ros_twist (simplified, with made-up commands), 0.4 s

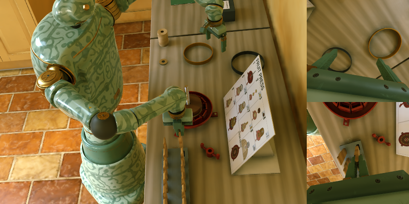R 502 -147 166, 0 0 -100, 96 29 0, 7. L 495 421 153, 0 0 -100, -79 62 0, 110. Base. Camera 930 -1069 1489, -33 59 -74, 93 35 -13

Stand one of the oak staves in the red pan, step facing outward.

right_twist: {linear: {x: -0.123, y: 0.170, z: 0.078}, angular: {x: -0.04, y: -0.07, z: -1.00}}
right_gripper: {position: 0.000}
left_twist: {linear: {x: 0.001, y: 0.000, z: -0.001}, angular: {x: 0.00, y: 0.00, z: 0.00}}
left_gripper: {position: 0.110}
cmd_vel: {linear: {x: 0.000, y: 0.000}, angular: {z: 0.000}}
